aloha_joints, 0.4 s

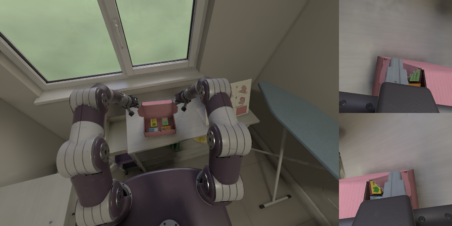R joints 5 33 34 71 55 27 -47, 611 -148 198, 43 34 -83, 1 -93 -38, 0. L joints 2 37 27 74 53 27 -44, 617 131 197, 42 -34 -84, -2 -93 37, 0. Torso joints 722. Base. Camera 19 -11 841, 61 -9 -78, -14 -99 0
[0.042, 0.638, 0.474, 1.284, 0.927, 0.470, -0.766, 0.00, 0.080, 0.568, 0.588, 1.243, 0.961, 0.479, -0.815, 0.00, 0.722, 0.000, 0.000, 0.000]

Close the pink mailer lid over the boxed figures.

[-0.015, 0.637, 0.472, 1.289, 0.928, 0.437, -0.721, 0.00, 0.014, 0.570, 0.583, 1.254, 0.967, 0.424, -0.747, 0.00, 0.722, 0.000, 0.000, 0.000]
